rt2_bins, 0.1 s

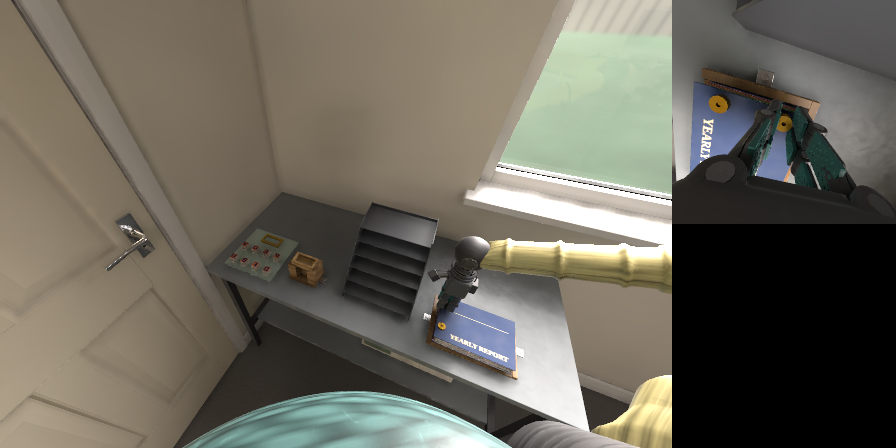R 490 -442 63, 0 0 -100, 82 -58 0, 17. Base. Head -11 43. Camera 131 -17 801, 72 -14 -68, -19 -98 0

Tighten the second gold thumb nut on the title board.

0 128 128 128 128 128 88 255 128 128 128 128 128
